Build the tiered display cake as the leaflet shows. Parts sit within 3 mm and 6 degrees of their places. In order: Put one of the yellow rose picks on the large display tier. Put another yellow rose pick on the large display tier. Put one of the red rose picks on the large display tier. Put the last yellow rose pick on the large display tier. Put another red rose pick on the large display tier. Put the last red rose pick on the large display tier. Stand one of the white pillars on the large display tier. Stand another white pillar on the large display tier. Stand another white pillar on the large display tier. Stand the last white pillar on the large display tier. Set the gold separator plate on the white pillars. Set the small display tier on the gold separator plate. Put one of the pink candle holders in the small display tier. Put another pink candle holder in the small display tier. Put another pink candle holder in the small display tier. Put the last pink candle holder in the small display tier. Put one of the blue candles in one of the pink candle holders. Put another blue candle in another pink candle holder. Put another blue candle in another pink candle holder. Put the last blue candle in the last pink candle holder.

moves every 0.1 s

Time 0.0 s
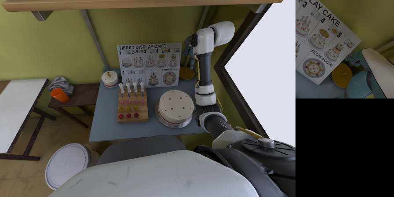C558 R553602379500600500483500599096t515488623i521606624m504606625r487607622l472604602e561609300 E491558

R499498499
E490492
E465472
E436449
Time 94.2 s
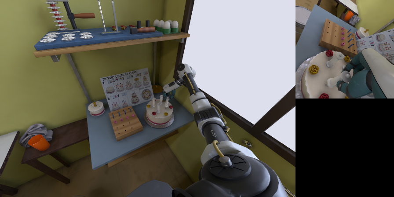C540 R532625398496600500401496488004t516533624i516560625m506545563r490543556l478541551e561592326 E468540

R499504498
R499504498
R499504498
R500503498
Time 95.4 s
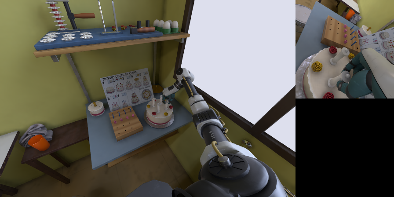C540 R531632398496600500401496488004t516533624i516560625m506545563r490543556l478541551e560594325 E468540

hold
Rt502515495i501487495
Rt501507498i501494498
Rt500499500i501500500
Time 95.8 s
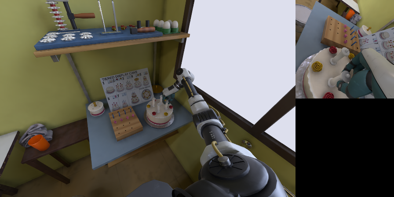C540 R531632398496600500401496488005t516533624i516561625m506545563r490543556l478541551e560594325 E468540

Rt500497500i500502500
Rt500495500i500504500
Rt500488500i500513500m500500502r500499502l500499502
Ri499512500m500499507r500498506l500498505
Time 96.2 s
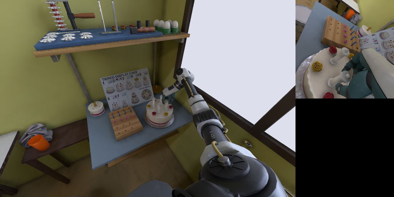C540 R531632398496600500401496488014t516527624i516567625m506545564r490543556l478541551e560594325 E468540

Rt499493500i499508500m500498508r500499504l500499504
Ri499502500m500499507r500497504
Rm500500504r500498504l500500502
Rm500500503
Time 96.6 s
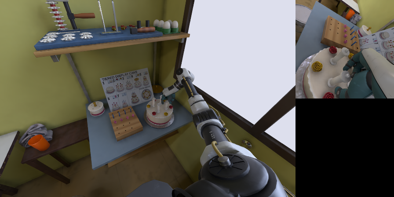C540 R531632398496600500401496488024t515520624i515575625m506543572r490539562l478540556e560594325 E468540

R500492502501503500500
R500484508502509500500r500500502l501500502
R500474517505517500500
R500466525507524500500r500501501
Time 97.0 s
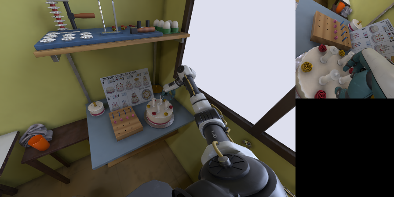C540 R532625404496600505400496505024t515519624i515575625m506543574r490539565l479540558e562593325 E468540

R499463531509529499500r500501501l500500501
R500464535510532497500
R499470531509532496500l500499501
R500475526509532496500
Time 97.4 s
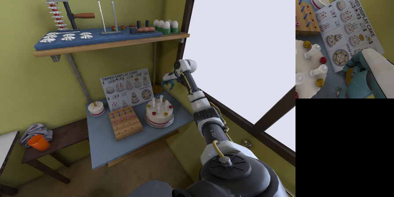C540 R532612418505598517413496548024t515519624i515575625m506543574r490540566l478539560e561592326 E468540

R501480516508531495500
R502483508506532495500
R503485500505533494500
R503488495504533494500
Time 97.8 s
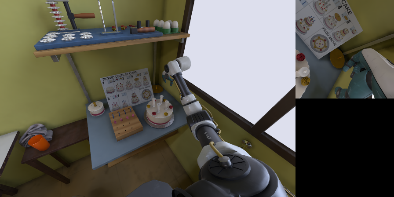C540 R534605422521596519443496582024t515519624i515575625m506543574r490540566l478539560e554597326 E468540

R503494493503529494500
R502501492502523495500
R501503494501514497500
R500502496500506498500
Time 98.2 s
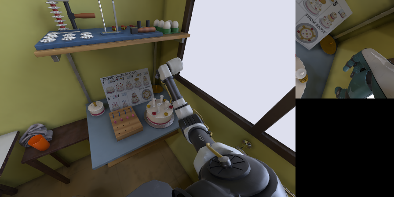C540 R536605420531594515469495595024t515519624i515575625m506543574r490540566l478539560e546602325 E468540

hold
hold
R500498498500500500500
B499499501
B499495505
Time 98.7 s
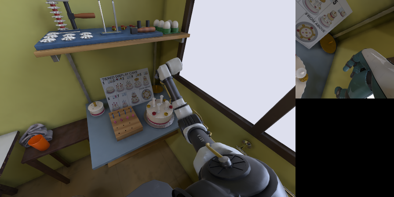C540 R536605419531594514469496595024t515519624i515575625m506543574r490540566l478539560e545602325 E468540

B498489509
B497483513
B497478517
B497472522
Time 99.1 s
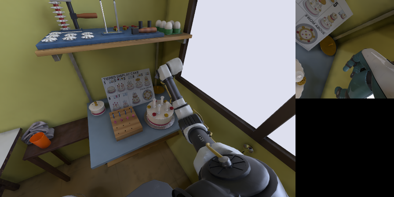C540 R537605420531594514469496595024t515519624i515575625m506543574r490540566l478539560e547602325 E468540

B496468525
B496465528
B495461531
B495458534
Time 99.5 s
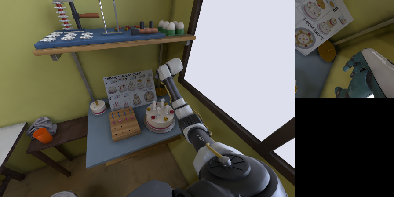C540 R536605420531594514469496595024t515519624i515575625m506543574r490540566l478539560e546602325 E468540

B495456535
B495453537
B494452538
B494451539
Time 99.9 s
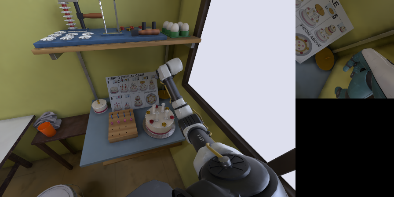C540 R536605420531594514469496595024t515519624i515575625m506543574r490540566l478539560e545602325 E468540

B495452539
B495452538
B495453537
B495455535
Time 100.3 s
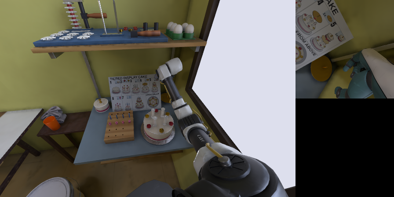C540 R536605419531594514469496595024t515519624i515575625m506543574r490540566l478539560e545602325 E468540

B495458534
B495461532
B496464528
B496468525
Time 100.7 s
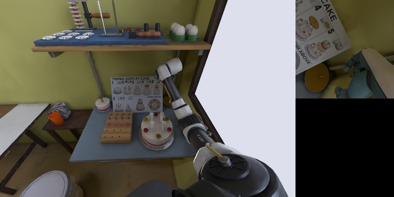C540 R535605419531594514469496595024t515519624i515575625m506543574r490540566l478539560e544602325 E468540

B497473521
B497479518
B498484513
B498488509
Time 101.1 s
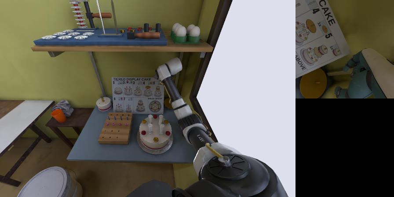C540 R535605419531594514469496595024t515519624i515575625m506543574r490540566l478539560e544602324 E468540

B499493505
hold
hold
hold
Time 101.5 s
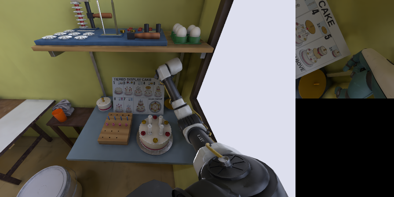C540 R535605419531594514469496595024t515519624i515575625m506543574r490540566l478539560e545602325 E468540

hold
hold
R505503501500502500500
R510508504500504500500
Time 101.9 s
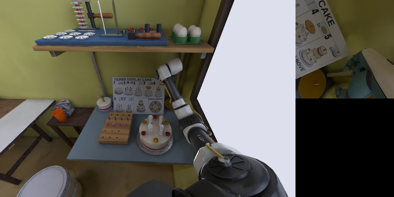C540 R536606420531594514470496595024t515519624i515575625m506543574r490540566l478539560e545602325 E468540

R517518508500507500500
R524529512500509500500
R529540515501508500500
R531547518501506500500
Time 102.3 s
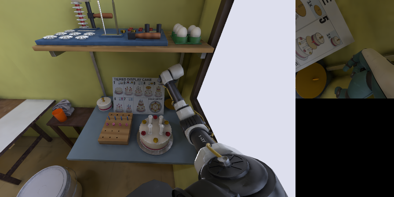C540 R546618425532594510481496598024t515519624i515575625m506543574r490540566l478539560e548603324 E468540

R524553517501499500500
R515557516501492500500
R507556513501489500500
R503549510501490500500
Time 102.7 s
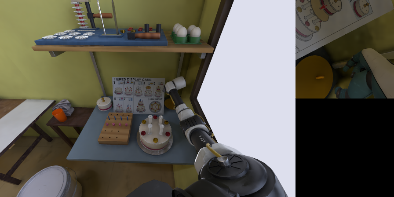C540 R554642433531594512474496597024t515519624i515575625m506543574r490540566l478539560e547603324 E468540

R501536505501493500500
R499524501501496500500
R499511499
hold
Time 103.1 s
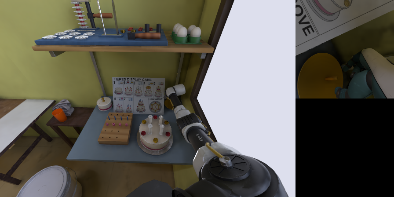C540 R554654434531594514468496595024t515519624i515575625m506543574r490540566l478539560e543601325 E468540

hold
hold
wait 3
R500497499
hold
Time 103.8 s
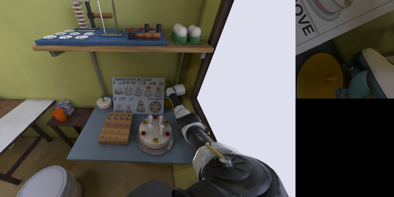C540 R554654435530594515468496595024t515519624i515575625m506543574r490540566l478539560e543601326 E468540

hold
hold
R498508497500499499500t500510500i500490500
R497516496t500504500i500495500r500500499
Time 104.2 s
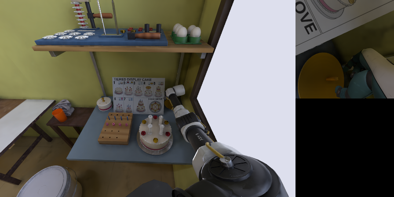C540 R554657435531594515467496594017t515524624i515570626m506543574r490540566l478539560e542601326 E468540

R497516496t500503500i500496500r499500500
R499507498t500503500i500496500r499500500
R500501498r500500501
Rt500504500
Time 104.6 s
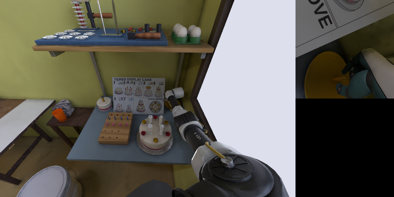C540 R553661435531594515467496594012t515527624i515566626m506543574r490540566l478539560e540600327 E468540

R500498497t500504499i500494498r500500499
Rt501510498i502488497m500500497r500500497l501501498
Rt500503500i501496500m500501500r500500499l501500500
R500497498t500501501m500500501r500500501
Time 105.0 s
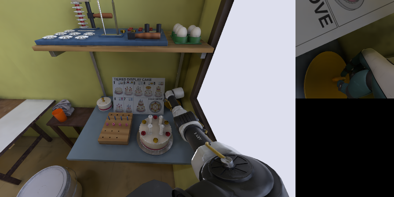C540 R553661435531594515467496594002t516533624i516558625m506544573r490540565l479539559e540600327 E468540

Rt499497501i499504501l500500501
Rt500504499i500496499m500500499r500500499l500500499
R500498498t501507498i501493498m500500497r500500497l500500497
Rt500504501i500497501m500500501r500500501l500500501
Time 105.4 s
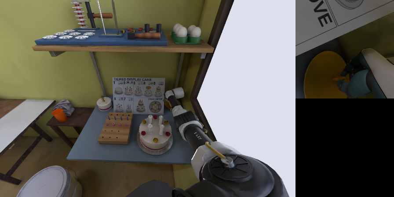C540 R554661435531594515467496594000t516535623i516557624m507543572r490540564l479539558e540600327 E468540

Rt500499501i500503501m500500502r500500502l500500501
Rt500503499i500498499m499500500r500501500l500501500
Rt501506497i501495497m500500497r500500497l501500497
Rt500505498r500500497l501500497
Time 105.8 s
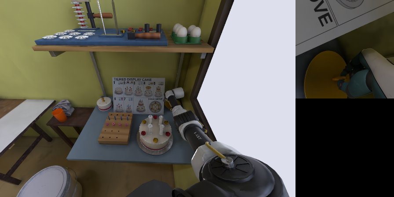C540 R554661435531594515467496594000t516536624i516557624m506544572r490540564l479539557e540599327 E468540

Rt500507499i501494499m500500497r500500497l501501497
Rt500506499m500500497r500500497l501500498
Rm500500497r500500497l500500498
Rt501507498i501493498m500500497r500500497l500500498
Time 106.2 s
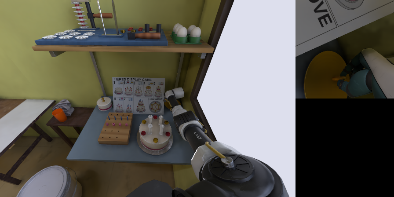C540 R554661435531594515467496594000t515536624i516557625m506544569r490540560l479540554e540599327 E468540

R500496498
R500487498m500500497r500501498l500501498
R500476497500501500500
R500462495499503500500
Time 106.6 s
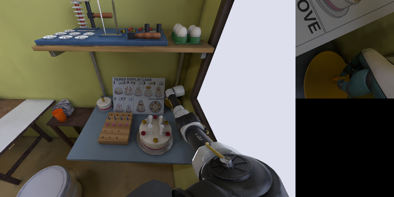C540 R554657435531594515467496594000t515536624i516556625m506544566r490541558l479541552e542601326 E468540

R501452492498505501500m500501498r500501499l500501499
R501447488497509503500
R502447483495513504500
R501448481493515505500r499501499
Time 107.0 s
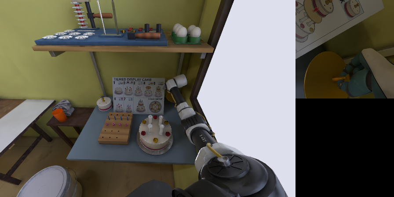C540 R554634429529596505482500598000t515536624i516556625m506545564r490542557l478541552e548602324 E468540

R499449479492515506500
R494450478491513508500
R489452478490508509500
R479458477489500511500
